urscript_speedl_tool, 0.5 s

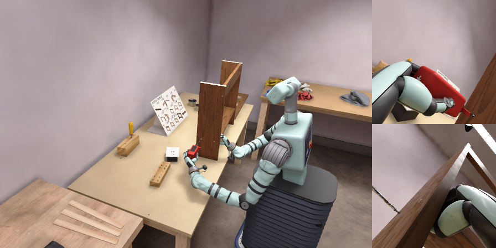R 224 917 1512, -93 10 34, -9 -100 3, 12, tips 11 27 104, 18 51 105, 1 52 105. L 78 919 1334, 33 -11 94, 90 34 -27, 35, tips 23 -16 104, 16 -67 106, 3 -61 104. Base. Camera 1787, 2 47 88, 100 -4 0

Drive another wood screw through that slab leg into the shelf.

speedl(in_tool([0.000, 0.000, 0.000, 0.00, 0.00, 0.00]), a=5) # right
rq_move(254) # right
set_thumb([0.003, 0.001, -0.003]) # right
set_index([0.000, 0.000, 0.000]) # right
set_middle([0.000, 0.000, 0.000]) # right
speedl(in_tool([-0.002, 0.002, 0.008, 0.00, 0.00, 0.00]), a=5) # left
rq_move(193) # left
set_thumb([0.000, 0.000, 0.000]) # left
set_index([0.000, 0.000, 0.000]) # left
set_middle([0.000, 0.000, 0.000]) # left
set_base([0.000, 0.000, 0.000])
